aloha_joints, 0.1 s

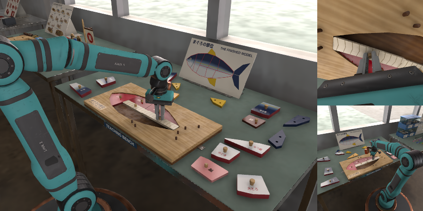R joints 22 -15 126 0 69 -41, 450 -154 43, 0 0 -100, -33 94 0, 11. Base. Camera -371 -709 663, 72 49 -49, 55 -83 -3
[0.378, -0.261, 2.206, 0.004, 1.198, -0.716, 0.10, 0.000, 0.000, 0.000]

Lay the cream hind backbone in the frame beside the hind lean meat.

[0.378, -0.254, 2.212, 0.004, 1.186, -0.707, 0.00, 0.000, 0.000, 0.000]
